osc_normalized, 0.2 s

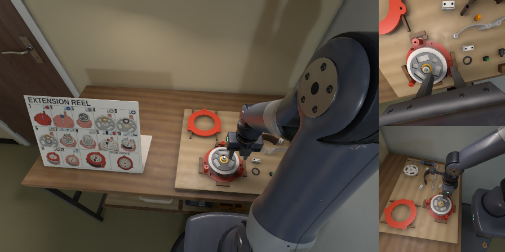R 367 3 906, 0 0 -100, 1 -100 0, 44. Base. Camera 16 159 1511, 62 5 -78, 7 -100 0

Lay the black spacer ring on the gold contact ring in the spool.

[-0.050, -0.275, -0.018, 0.000, 0.000, 0.000, 0.20, 0.000, 0.000, 0.000]
